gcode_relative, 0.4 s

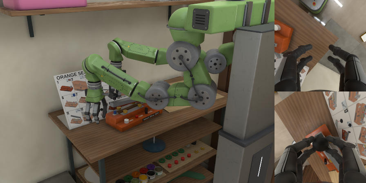R 525 243 177, -1 10 -99, 92 -39 -5, 30, tips 19 -22 146, 18 24 146, -18 22 146, -18 -21 146. L 394 417 153, 0 0 -100, -57 82 0, 43, tips 19 30 146, 18 -29 147, -18 -30 146, -18 30 147. Base. Camera -572 876 716, 75 -54 -38, -58 -81 -1

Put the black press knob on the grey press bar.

T1 G91 G1 X0.1 Y0.6 Z-3.7 A0.0 B0.0 C0.0 S15.3
T1 M100 (index) 0.0 0.0 1.0
T2 G91 G1 X0.0 Y0.0 Z0.0 A0.0 B0.0 C0.0 S43.5
